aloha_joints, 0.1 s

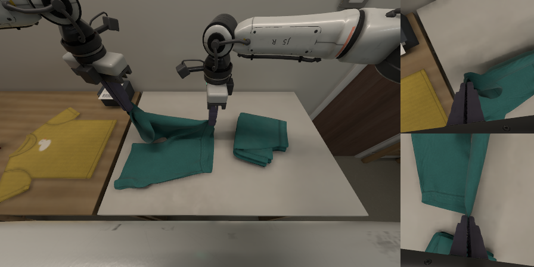R joints 101 17 -100 90 -80 83 -19, 465 -41 917, 0 0 -100, 100 0 0, 3. L joints 117 48 -111 103 -76 82 -145, 476 236 976, 8 -2 -100, -27 -96 -1, 2. Torso joints 332. Base. Head 0 54. Camera 143 0 1291, 58 0 -81, 0 -100 0
[2.041, 0.842, -1.940, 1.793, -1.325, 1.433, -2.526, 0.02, 1.757, 0.305, -1.753, 1.562, -1.392, 1.449, -0.340, 0.02, 0.332, 0.000, 0.000, 0.000, 0.001, 0.950]

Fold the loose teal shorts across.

[2.047, 0.864, -1.928, 1.841, -1.332, 1.452, -2.620, 0.00, 1.763, 0.311, -1.750, 1.594, -1.390, 1.450, -0.315, 0.00, 0.332, 0.000, 0.000, 0.000, 0.002, 0.949]
